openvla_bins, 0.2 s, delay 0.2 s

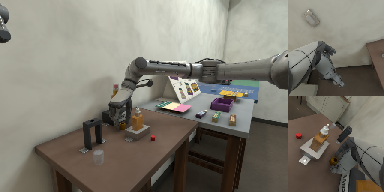R -89 115 660, 0 97 23, -56 19 -81, 24, tips 14 21 134, 16 76 135, 7 47 80, -10 44 72. L -209 -74 184, 0 97 23, 98 5 -19, 104, tips 9 10 133, 25 -112 135, 6 -113 135, -11 -113 131. Camera 292, 1 -97 -24

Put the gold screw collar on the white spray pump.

129 129 128 128 128 128 35 128 130 128 128 126 128 128 128 128 128 128 128 128 128 128 128 128 128 255 128 128 128 128 128 128 128 128 128 128 128 128
